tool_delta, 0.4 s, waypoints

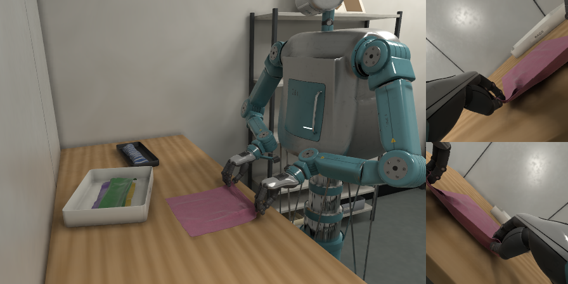R 57 501 1132, -37 91 -21, -79 -42 -44, 0, tips 17 46 121, 21 56 124, 4 54 123. L 144 500 925, -38 90 -20, 80 43 41, 0, tips 14 -49 121, 25 -55 125, 4 -50 123. Base. Camera 532, -1 29 96, 100 2 0

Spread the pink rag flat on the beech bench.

R500497501t501517492i499485494m501497498 L499502501500500500500t503485492i495517492m501505497
